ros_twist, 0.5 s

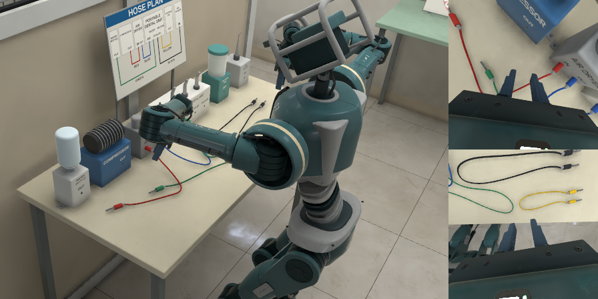R 322 -403 1026, 6 1 -100, 20 -98 0, 31. L 523 74 887, 31 19 -93, 52 -85 0, 31. Base. Camera -397 1269 1977, 40 -72 -57, -84 -53 8

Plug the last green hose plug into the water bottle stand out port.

right_twist: {linear: {x: 0.000, y: 0.000, z: 0.000}, angular: {x: 0.00, y: 0.00, z: 0.00}}
right_gripper: {position: 0.031}
left_twist: {linear: {x: -0.070, y: 0.067, z: -0.004}, angular: {x: -0.01, y: 0.00, z: 0.71}}
left_gripper: {position: 0.031}
cmd_vel: {linear: {x: 0.000, y: 0.000}, angular: {z: 0.000}}
